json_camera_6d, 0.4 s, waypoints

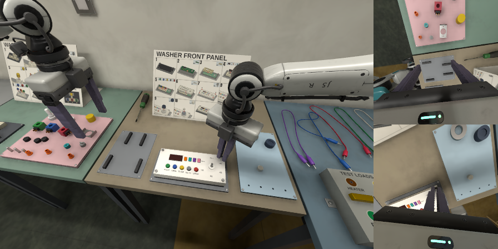R 116 99 470, 0 71 70, 77 45 -45, 7. L -289 -12 443, 0 71 71, 14 -70 70, 101. Base. Camera 451, 0 -71 -70
{"right": {"position": [0.116, 0.099, 0.470], "rotation": [0.634, -0.544, 0.550, 0.774, 0.445, -0.451], "gripper": 0.007}, "left": {"position": [-0.289, -0.012, 0.443], "rotation": [-0.989, -0.103, 0.102, 0.145, -0.698, 0.702], "gripper": 0.101}, "base": [0.000, 0.000, 0.000]}

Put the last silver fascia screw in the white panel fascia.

{"right": {"position": [0.117, 0.100, 0.470], "rotation": [1.000, -0.014, 0.018, 0.023, 0.703, -0.711], "gripper": 0.000}, "left": {"position": [-0.288, -0.012, 0.443], "rotation": [-0.989, -0.103, 0.102, 0.145, -0.697, 0.702], "gripper": 0.101}, "base": [0.000, 0.000, 0.000]}
